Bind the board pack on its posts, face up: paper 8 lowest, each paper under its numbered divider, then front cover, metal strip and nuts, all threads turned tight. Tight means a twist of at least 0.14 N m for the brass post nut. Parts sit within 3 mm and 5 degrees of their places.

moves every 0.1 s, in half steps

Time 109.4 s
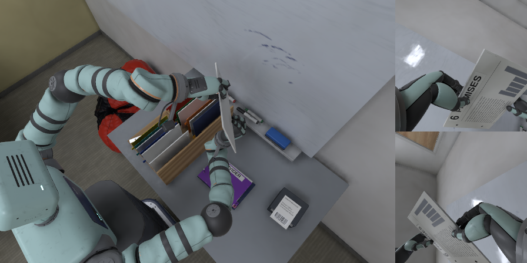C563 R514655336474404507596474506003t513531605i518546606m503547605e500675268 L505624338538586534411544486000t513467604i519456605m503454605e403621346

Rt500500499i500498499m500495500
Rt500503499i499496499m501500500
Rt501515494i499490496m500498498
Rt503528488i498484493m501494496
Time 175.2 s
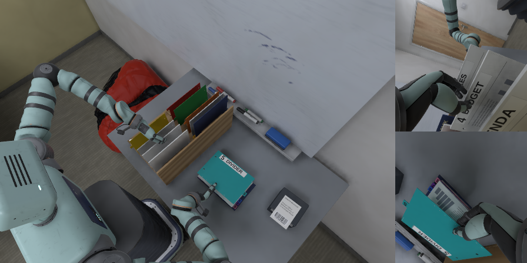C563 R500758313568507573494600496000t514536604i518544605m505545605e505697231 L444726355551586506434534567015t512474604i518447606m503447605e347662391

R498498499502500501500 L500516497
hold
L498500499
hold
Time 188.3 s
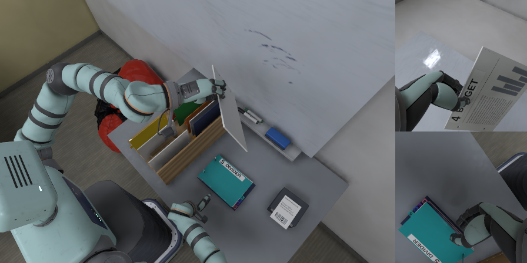C563 R493760300563535570477594474022t513523604i518557605m503556605e506693224 L505623338555575536424563485000t513467604i520456605m504455605e398622353

hold
hold
R502482504508502491500 L496496499
R508466512516504482500 L496496499500500500500
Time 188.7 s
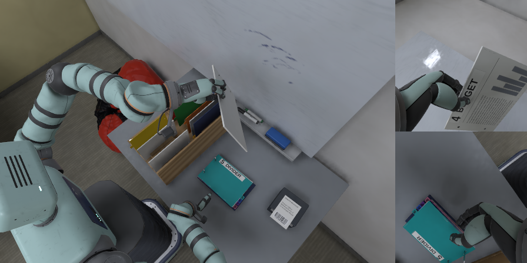C563 R494758301565529570481596478022t513523604i518557605m503556605e506693224 L505623338555575536424563485000t513467604i520456605m504455605e398622353

R513450519527508473500 Lt503481492m500506497
R517436526533512465500
R519430527536512459500
R520428528535512457500
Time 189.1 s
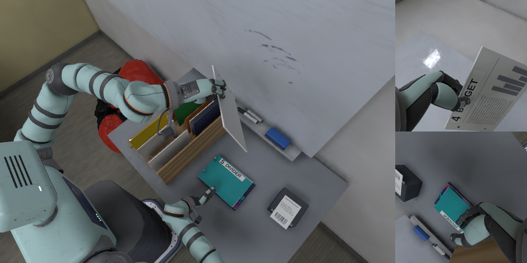C563 R499743306574493567507600503022t513523604i518557605m503556605e504698224 L505623338555576536424563485000t514467604i520456605m504455605e398622353

R522428530535514457500
R522428530534514455500
R522428530532512454500e494520532
R525426530531512453500e495512536
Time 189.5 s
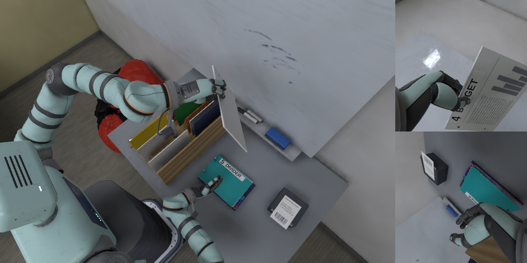C563 R504726313570453554540588524022t513523604i518557605m503556605e502704229 L505623338555576536424563485000t514467604i520456605m504455605e398622353

R525426530528512453500e495508539
R523426531527512451500
R525426530525512450500
R525426530524512452500
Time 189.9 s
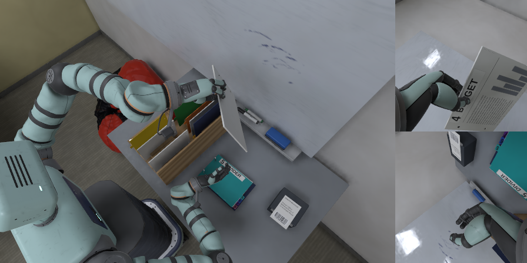C563 R510710319551421535571561534022t513523604i518557605m503556605e502705238 L505623338555576536424563485000t514467604i520456605m504455605e398622353

R527426529522512450500
R527426529521512449500
R527424529518512449500e502472549
R527424529515512449500e501466551
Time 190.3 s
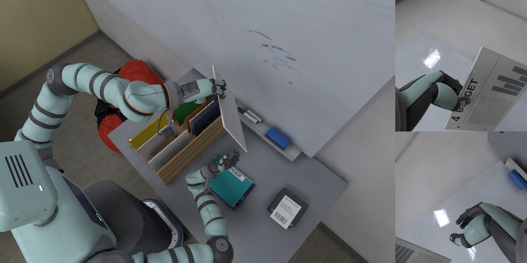C563 R516693325518403518591524533022t513523604i518557605m503556605e502701247 L505623338555576536424563485000t514467604i520456605m504455605e398622353

R527424529515512449500e499466550
R529422528514512448500
R529420528511512448500
R527418527509512450500
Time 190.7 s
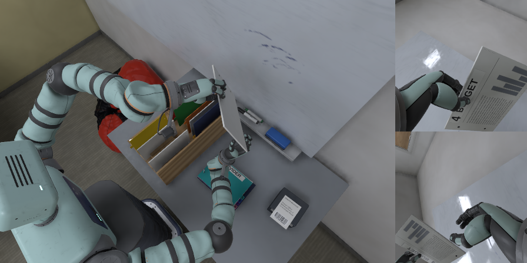C563 R522676331479402508595482524022t513523604i518557605m503556605e501693258 L505623338555576536424563485000t514467604i520456605m504455605e398622353

R523422525508512454500
R516424522506510460500
R498430514503506476500
R483438507501504490500
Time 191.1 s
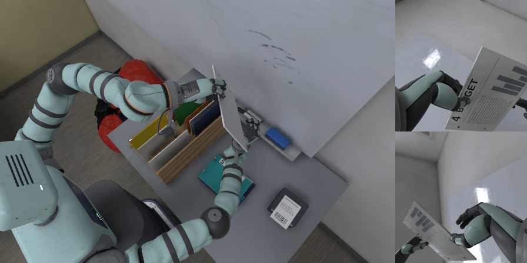C563 R524662335457410506589458518022t513523604i518557605m503556605e499686267 L505623338555576536424563485000t514467604i520456605m504455605e398622353

R479450503501502496500
R480460501t500503500i500497500m500498500
R483470501t500505500i500495500m500496500
R487478499i500495500
